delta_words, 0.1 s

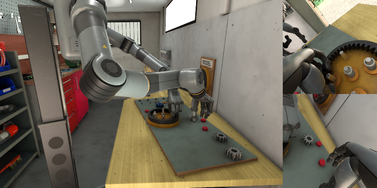R 255 322 684, 0 100 0, 78 0 62, 53, tips 17 12 124, 27 82 125, 6 82 125, -13 40 66. L 164 378 837, 0 100 0, -16 1 99, 20, tips 17 -21 107, 26 -71 109, 6 -44 75, -13 -40 66. Base. Camera 1278, 0 29 96, 100 2 0

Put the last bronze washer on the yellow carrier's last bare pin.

R open 1t500500500i500500500r500500499 L up 7 away 1 open 5t500505500i500495500m500500500r500500500 B500500500
